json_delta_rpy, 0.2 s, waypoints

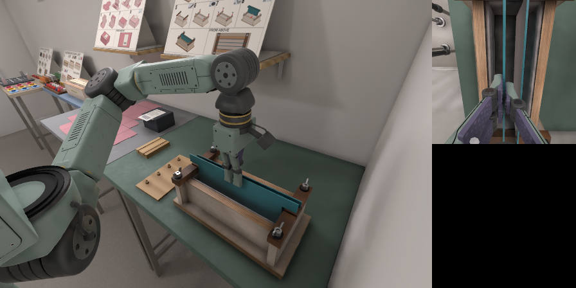R 558 -141 144, -1 0 -100, 100 0 -1, 2. Base. Camera 252 -349 478, 64 55 -54, 62 -78 -5

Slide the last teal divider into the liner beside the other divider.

{"arm": {"position": {"x": 0.0, "y": 0.0, "z": -3.8}, "grip": 0.00}, "base": {"forward": 0.0, "left": 0.1, "turn_left": 0.0}}
